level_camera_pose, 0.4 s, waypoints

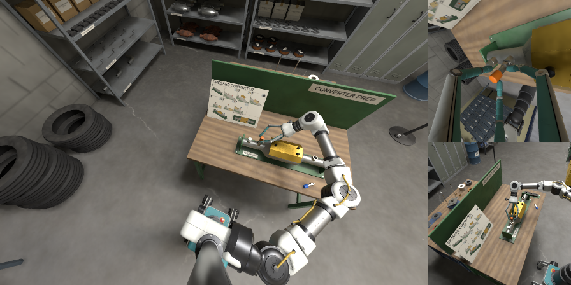R 310 821 442, -64 77 4, 32 32 -89, 38, tips 0 -26 200, 22 13 199, -22 13 200. Base. Camera 991, -1 89 46, 100 1 0
R578705361436577504532532411038t500500500i500500500m500500500 B500500500

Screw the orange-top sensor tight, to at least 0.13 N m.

R576703361484599500543507410038t500501500
